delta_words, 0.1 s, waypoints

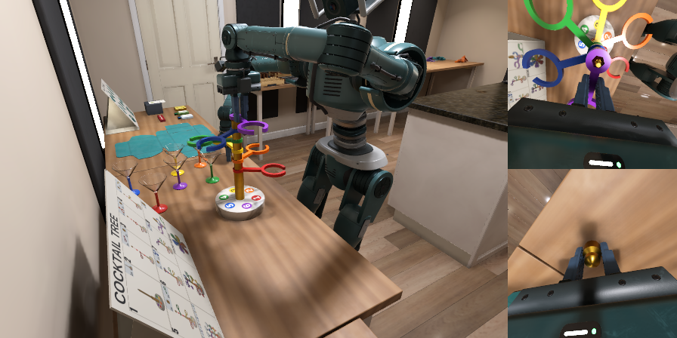R -127 550 1201, 0 100 0, -7 0 -100, 29. L -44 237 790, 0 100 -1, 89 0 45, 13. Base. Camera 566, -1 46 89, 100 2 0

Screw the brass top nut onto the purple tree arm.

R left 1 up 1 ccw 1 close 29 L down 4 tipaway 0 close 13 B500500500
